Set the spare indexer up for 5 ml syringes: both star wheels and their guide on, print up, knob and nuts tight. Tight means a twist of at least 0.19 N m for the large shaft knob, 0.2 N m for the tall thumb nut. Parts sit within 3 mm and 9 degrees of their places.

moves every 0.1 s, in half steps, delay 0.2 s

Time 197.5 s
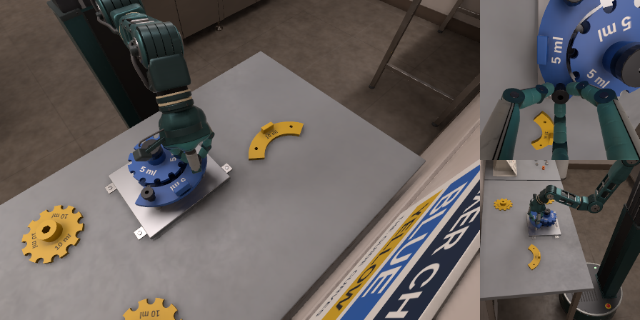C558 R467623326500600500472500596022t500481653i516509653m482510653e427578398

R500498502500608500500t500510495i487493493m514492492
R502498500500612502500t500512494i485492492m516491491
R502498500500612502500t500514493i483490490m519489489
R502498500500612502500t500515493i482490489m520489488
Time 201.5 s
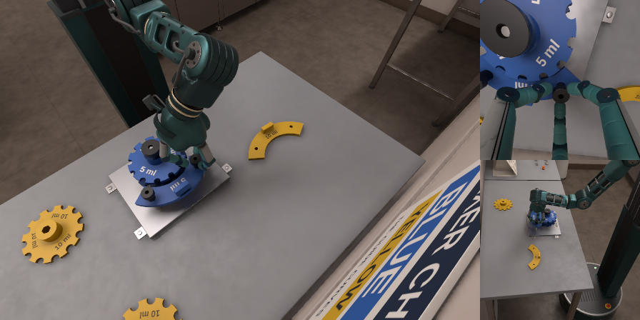C558 R467623326500600500593500537027t500477651i518510652m481511651e442568384

Rt500498501i503502501
R500500500
hold
R500494500t500494500i504502500m495503500
R500484500500498500500
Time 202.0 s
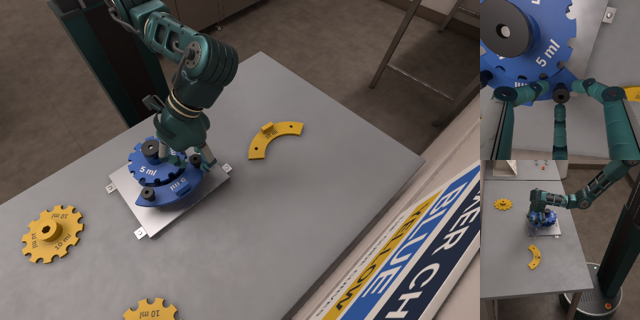C558 R467623326500600500593500537039t500473653i525514653m476514652e442568384

R500462500498494498500
R500438502495488497500i502501500
R499420504486480492500
R495414507473474489500
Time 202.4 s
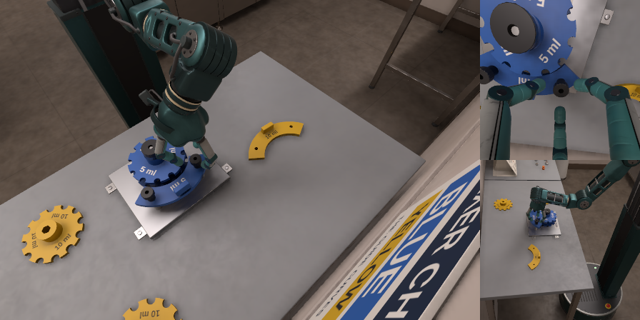C558 R467617326501600499592500540049t500467653i528516653m471516652e442569384

R493414516460470483500
R488414523448468481500
R484428525439470479500
R484446525435472479500
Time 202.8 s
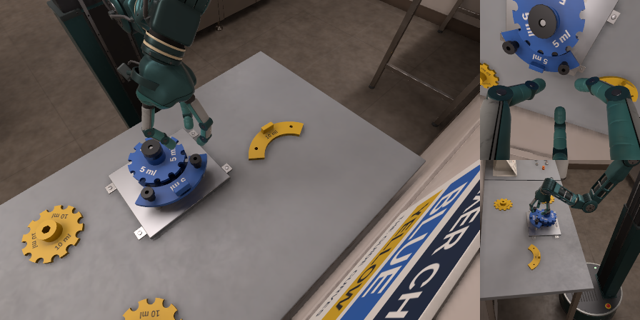C558 R467599327513597478582502557050t500467653i529517653m471517652e437574392

R486470523438476481500
R489488518442482482500
R494500513455488486500
R498502509470494489500
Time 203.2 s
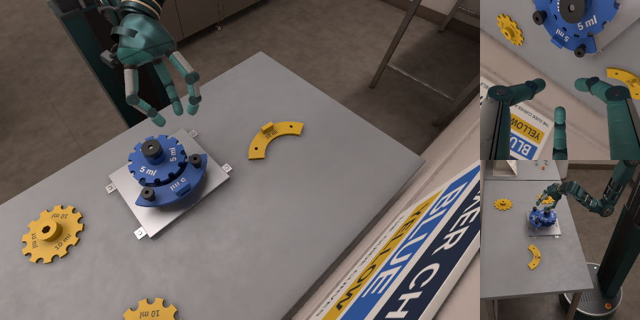C558 R464589331530580447573517566050t500467653i529517653m471517652e420582413

R501502504482498493500
hold
hold
hold
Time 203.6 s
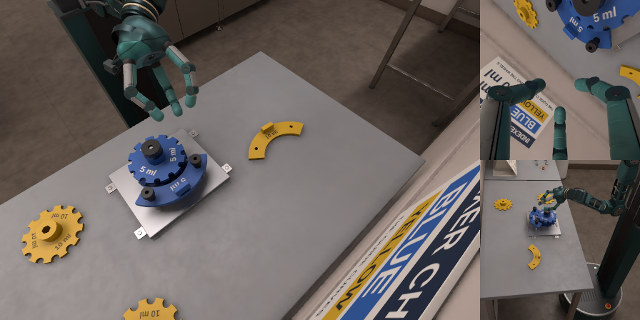C558 R463589333539562431571527565050t500467653i529517653m471517652e408582425

hold
hold
hold
hold
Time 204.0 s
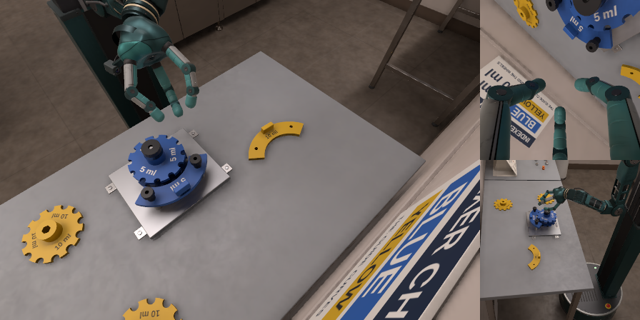C558 R463589333539561431571527565050t500467653i529517653m471517652e408582425

hold
hold
hold
hold
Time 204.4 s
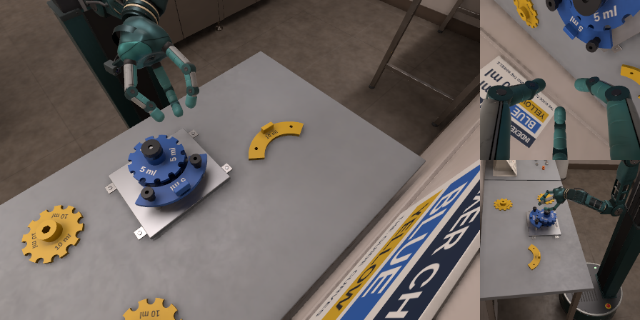C558 R463589333539562431571527565050t500467653i529517653m471517652e408582425

done
